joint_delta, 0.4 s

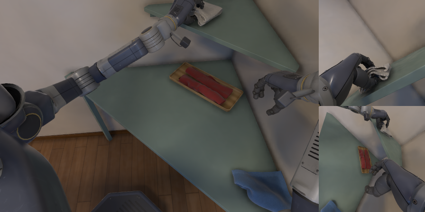R joints 39 80 -42 71 82 -96 -29, 575 -221 323, 3 4 -100, 58 81 5, 42, tips 15 18 124, 24 75 126, 7 76 125, -10 40 66, -22 39 59. L joints 24 65 -53 75 -16 -37 59, 770 151 383, 87 0 -49, -49 0 -87, 24, tips 15 -27 124, 24 -66 125, 6 -67 125, -10 -40 66, -22 -40 59. Torso joints 553. Base. Camera 144 -233 776, 42 42 -81, 66 -75 -5

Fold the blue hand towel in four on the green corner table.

R500501500499500500500501t500499500i500500500m500500500r500500500l500500500 L526480489568512464483499t500500500i500500500m500500500r500500499l501501501 B500500500
